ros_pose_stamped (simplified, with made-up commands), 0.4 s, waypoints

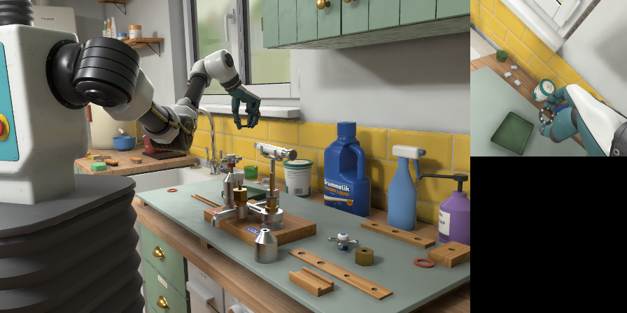R 656 -210 285, 0 0 -100, 87 -50 0, 30, tips 15 24 124, 24 69 125, 6 69 125, -10 43 56, -22 42 51. Base. Camera -591 -648 416, 92 35 -18, 35 -94 -4
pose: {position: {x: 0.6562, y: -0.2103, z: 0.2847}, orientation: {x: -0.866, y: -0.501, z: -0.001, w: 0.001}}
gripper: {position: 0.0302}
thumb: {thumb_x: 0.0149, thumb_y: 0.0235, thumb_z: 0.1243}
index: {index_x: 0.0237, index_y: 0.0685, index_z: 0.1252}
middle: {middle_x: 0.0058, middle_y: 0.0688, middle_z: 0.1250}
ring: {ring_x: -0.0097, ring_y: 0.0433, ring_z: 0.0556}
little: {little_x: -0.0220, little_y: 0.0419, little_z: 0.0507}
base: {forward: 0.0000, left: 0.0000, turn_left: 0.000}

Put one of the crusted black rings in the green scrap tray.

pose: {position: {x: 0.6411, y: -0.2087, z: 0.1292}, orientation: {x: -0.760, y: -0.650, z: 0.001, w: 0.000}}
gripper: {position: 0.0166}
thumb: {thumb_x: 0.0157, thumb_y: 0.0358, thumb_z: 0.1216}
index: {index_x: 0.0228, index_y: 0.0634, index_z: 0.1238}
middle: {middle_x: 0.0058, middle_y: 0.0630, middle_z: 0.1233}
ring: {ring_x: -0.0098, ring_y: 0.0435, ring_z: 0.0554}
little: {little_x: -0.0217, little_y: 0.0419, little_z: 0.0507}
